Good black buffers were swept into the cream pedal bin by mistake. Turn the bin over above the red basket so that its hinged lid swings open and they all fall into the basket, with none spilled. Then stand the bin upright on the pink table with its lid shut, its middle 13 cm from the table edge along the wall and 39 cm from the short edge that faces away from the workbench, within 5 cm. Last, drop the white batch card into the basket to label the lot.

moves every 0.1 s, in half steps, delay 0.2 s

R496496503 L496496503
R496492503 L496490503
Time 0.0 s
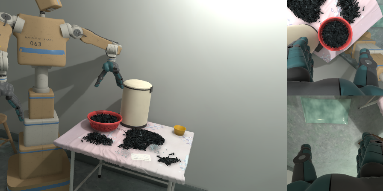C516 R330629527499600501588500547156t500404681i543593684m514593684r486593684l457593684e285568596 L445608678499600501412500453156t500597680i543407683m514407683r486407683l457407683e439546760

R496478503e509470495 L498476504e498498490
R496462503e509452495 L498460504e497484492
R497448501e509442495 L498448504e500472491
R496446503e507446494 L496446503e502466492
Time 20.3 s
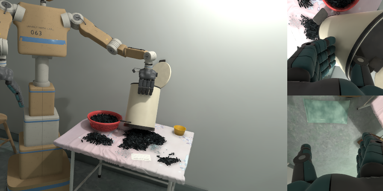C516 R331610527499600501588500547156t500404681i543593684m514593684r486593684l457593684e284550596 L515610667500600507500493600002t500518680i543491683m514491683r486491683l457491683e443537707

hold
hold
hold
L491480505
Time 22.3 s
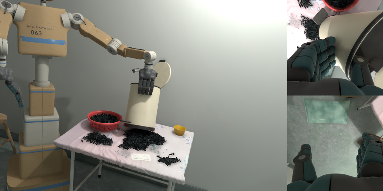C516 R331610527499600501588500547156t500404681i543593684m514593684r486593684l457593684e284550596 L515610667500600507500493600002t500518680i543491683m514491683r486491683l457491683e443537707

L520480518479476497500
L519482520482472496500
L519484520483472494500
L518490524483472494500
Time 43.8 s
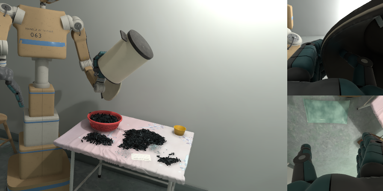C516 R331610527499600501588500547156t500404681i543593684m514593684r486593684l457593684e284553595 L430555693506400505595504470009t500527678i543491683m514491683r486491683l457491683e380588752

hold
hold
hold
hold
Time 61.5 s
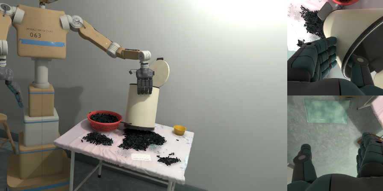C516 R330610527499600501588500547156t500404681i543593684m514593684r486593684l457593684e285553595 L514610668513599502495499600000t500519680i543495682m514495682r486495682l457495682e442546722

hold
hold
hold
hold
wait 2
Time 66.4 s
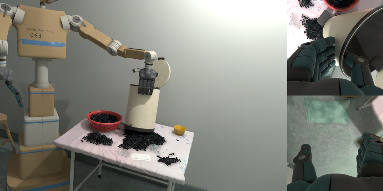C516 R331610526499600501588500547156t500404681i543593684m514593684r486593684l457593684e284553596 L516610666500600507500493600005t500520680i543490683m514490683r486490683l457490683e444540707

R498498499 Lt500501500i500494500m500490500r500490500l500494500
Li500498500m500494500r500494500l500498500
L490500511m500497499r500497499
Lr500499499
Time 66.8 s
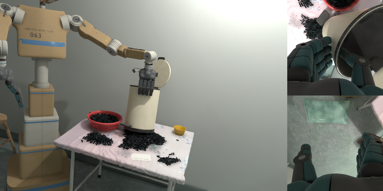C516 R331610527499600501588500547156t500404681i543593684m514593684r486593684l457593684e284553595 L516610666501600507500493600020t500524680i543478684m514478684r486478684l457478684e444539706

Lm500500499r500500499
Lm500502499r500502499
Lm500503499
Lr500503499
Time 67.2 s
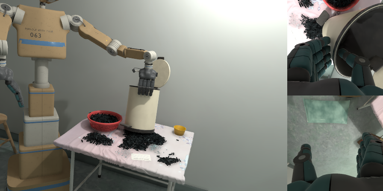C516 R330610527499600501588500547156t500404681i543593684m514593684r486593684l457593684e284553595 L515609666501600507500493600022t500523680i543476684m514476684r486476684l457476684e444539706

L490504511m500504499r500504499
L487508514499502502500m500505499r500505499
L483514517496504503500t500499500m500502499r500502499
L482518520t500498499i500502499m500502499r500502499l500502499
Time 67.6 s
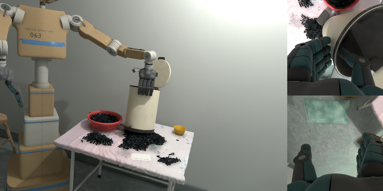C516 R330610527499600501588500547156t500404681i543593684m514593684r486593684l457593684e284553595 L515609666501600507500493600021t500523680i543477684m514477684r486477684l457477684e444539706

L483522523t500494498i500503499m500503499r500503499l500503499
L485522522t500487495i500507498m500507498r500507498l500507498
Lt500480492i500511497m500511497r500511497l500511497
Lt500480491i500512496m500512496r500512496l500512496
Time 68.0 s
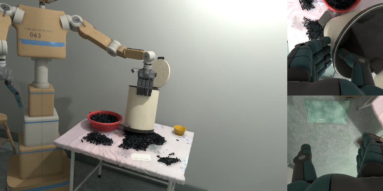C516 R330610527499600501588500547156t500404681i543593684m514593684r486593684l457593684e284553596 L513610666500600504503496600019t500521680i543476684m514476684r486476684l457476684e444541710

Lt500484493i500511497m500511497r500511497l500511497
Lm500509498r500509498
hold
hold
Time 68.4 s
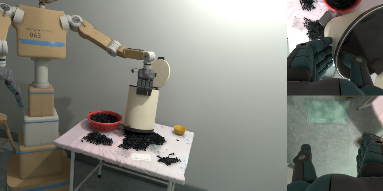C516 R330610526499600501588500547156t500404681i543593684m514593684r486593684l457593684e285553596 L513611665500600504503496600000t500508675i543482682m514482682r486482682l457482682e444541710

hold
Li500508497l500508497
hold
hold
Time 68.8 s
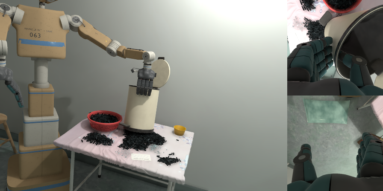C516 R330610527499600501588500547156t500404681i543593684m514593684r486593684l457593684e285553596 L513610665500600503503497600000t500508675i543482682m514482682r486482682l457482682e444541710

hold
hold
hold
hold
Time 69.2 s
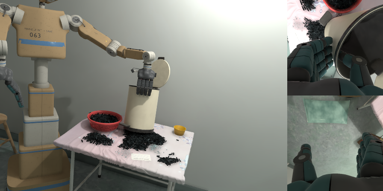C516 R330610527499600501588500547156t500404681i543593684m514593684r486593684l457593684e285553596 L513610665500600503503497600000t500508675i543482682m514482682r486482682l457482682e444541710

hold
hold
hold
hold
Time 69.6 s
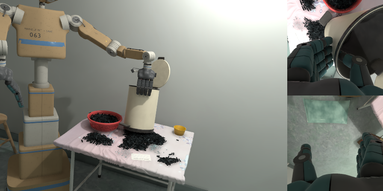C516 R330610527499600501588500547156t500404681i543593684m514593684r486593684l457593684e285553596 L513610665500600503503497600000t500508675i543482682m514482682r486482682l457482682e444541710

hold
hold
hold
hold
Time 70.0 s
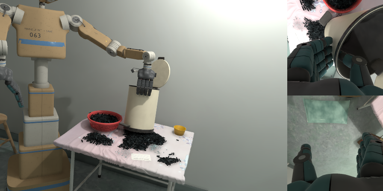C516 R330610527499600501588500547156t500404681i543593684m514593684r486593684l457593684e285553596 L513610665500600503503497600000t500508675i543482682m514482682r486482682l457482682e444541710

hold
hold
hold
hold
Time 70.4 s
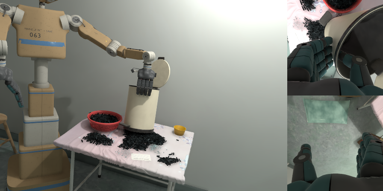C516 R330610527499600501588500547156t500404681i543593684m514593684r486593684l457593684e285553596 L513610665500600503503497600000t500508675i543482682m514482682r486482682l457482682e444541710

hold
hold
hold
hold
hold
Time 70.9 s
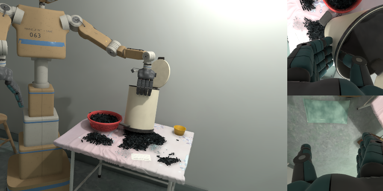C516 R330610527499600501588500547156t500404681i543593684m514593684r486593684l457593684e285553596 L513610665500600503503497600000t500508675i543482682m514482682r486482682l457482682e444541710

hold
hold
hold
hold
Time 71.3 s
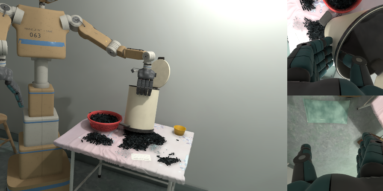C516 R330610527499600501588500547156t500404681i543593684m514593684r486593684l457593684e285553596 L513610665500600503503497600000t500508675i543482682m514482682r486482682l457482682e444541710

L493520523
hold
hold
hold
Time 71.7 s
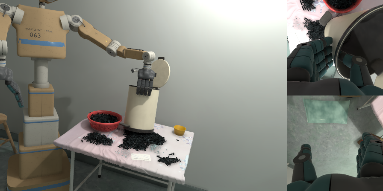C516 R330610527499600501588500547156t500404681i543593684m514593684r486593684l457593684e285553596 L513611665500600503503497600000t500508675i543482682m514482682r486482682l457482682e444541710

hold
hold
hold
hold
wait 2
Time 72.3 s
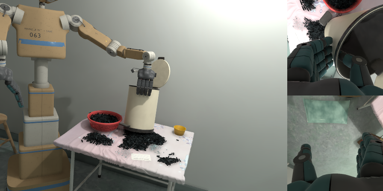C516 R330610527499600501588500547156t500404681i543593684m514593684r486593684l457593684e285553596 L513611665500600503503497600000t500508675i543482682m514482682r486482682l457482682e444541710

hold
hold
hold
hold
hold
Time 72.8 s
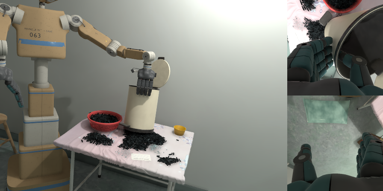C516 R330610527499600501588500547156t500404681i543593684m514593684r486593684l457593684e285553596 L513611665500600503503497600000t500508675i543482682m514482682r486482682l457482682e444541710

hold
hold
hold
hold
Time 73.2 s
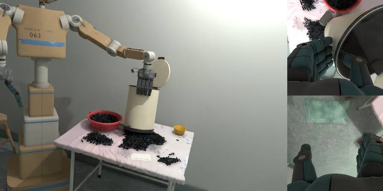C516 R330610527499600501588500547156t500404681i543593684m514593684r486593684l457593684e285553596 L513611665500600503503497600000t500508675i543482682m514482682r486482682l457482682e444541710

hold
hold
hold
hold
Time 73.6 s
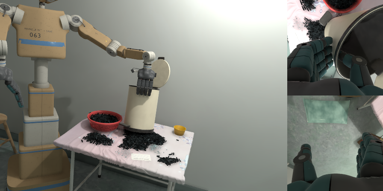C516 R330610527499600501588500547156t500404681i543593684m514593684r486593684l457593684e285553596 L513611665500600503503497600000t500508675i543482682m514482682r486482682l457482682e444541710

hold
hold
hold
hold
hold
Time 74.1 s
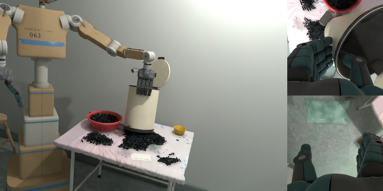C516 R330610527499600501588500547156t500404681i543593684m514593684r486593684l457593684e285553596 L513611665500600503503497600000t500508675i543482682m514482682r486482682l457482682e444541710

hold
hold
hold
hold
hold
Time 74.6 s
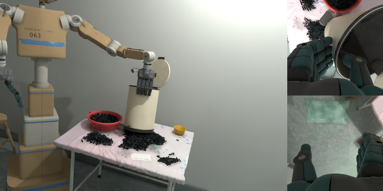C516 R330610527499600501588500547156t500404681i543593684m514593684r486593684l457593684e285553596 L513611665500600503503497600000t500508675i543482682m514482682r486482682l457482682e444541710

hold
hold
hold
hold
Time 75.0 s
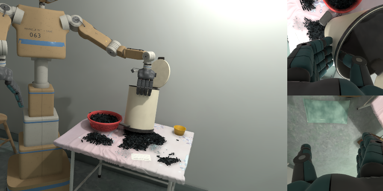C516 R330610527499600501588500547156t500404681i543593684m514593684r486593684l457593684e285553596 L513611665500600503503497600000t500508675i543482682m514482682r486482682l457482682e444541710

hold
hold
hold
hold
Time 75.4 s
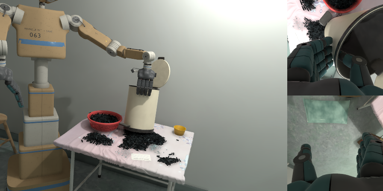C516 R330610527499600501588500547156t500404681i543593684m514593684r486593684l457593684e285553596 L513611665500600503503497600000t500508675i543482682m514482682r486482682l457482682e444541710

hold
hold
hold
hold
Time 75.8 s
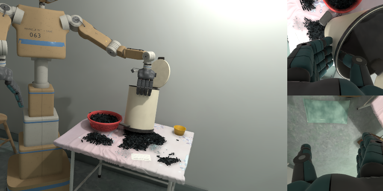C516 R330610527499600501588500547156t500404681i543593684m514593684r486593684l457593684e285553596 L513611665500600503503497600000t500508675i543482682m514482682r486482682l457482682e444541710

hold
hold
hold
hold
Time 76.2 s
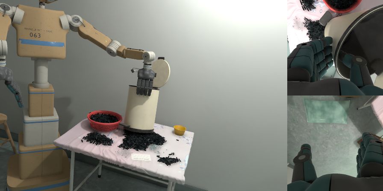C516 R330610527499600501588500547156t500404681i543593684m514593684r486593684l457593684e285553596 L513611665500600503503497600000t500508675i543482682m514482682r486482682l457482682e444541710

hold
hold
hold
hold
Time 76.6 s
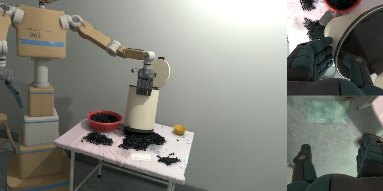C516 R330610527499600501588500547156t500404681i543593684m514593684r486593684l457593684e285553596 L513611665500600503503497600000t500508675i543482682m514482682r486482682l457482682e444541710

hold
hold
hold
hold
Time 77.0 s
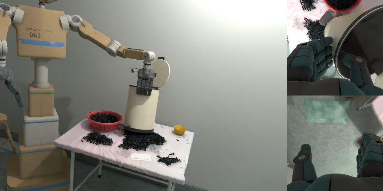C516 R330610527499600501588500547156t500404681i543593684m514593684r486593684l457593684e285553596 L513611665500600503503497600000t500508675i543482682m514482682r486482682l457482682e444541710

hold
hold
hold
hold
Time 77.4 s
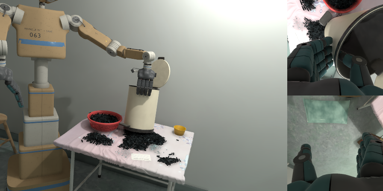C516 R330610527499600501588500547156t500404681i543593684m514593684r486593684l457593684e285553596 L513611665500600503503497600000t500508675i543482682m514482682r486482682l457482682e444541710

hold
hold
hold
hold
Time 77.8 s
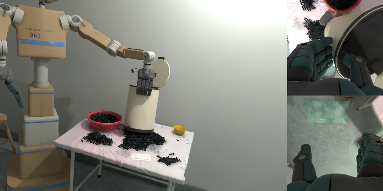C516 R330610527499600501588500547156t500404681i543593684m514593684r486593684l457593684e285553596 L513611665500600503503497600000t500508675i543482682m514482682r486482682l457482682e444541710

hold
hold
hold
hold
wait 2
